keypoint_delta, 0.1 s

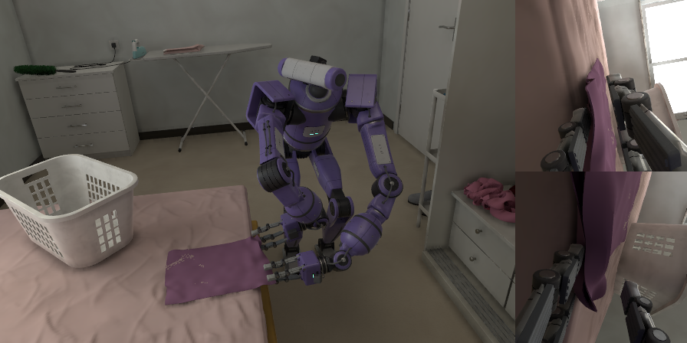R -57 906 1279, -96 24 -14, -24 -97 -3, 46. L -14 911 1057, -98 4 -19, -3 -100 -4, 25. Camera 1375, -3 43 90, 100 7 0

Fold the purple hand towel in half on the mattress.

R499508500490461498509539501 L499507500500525500499475498
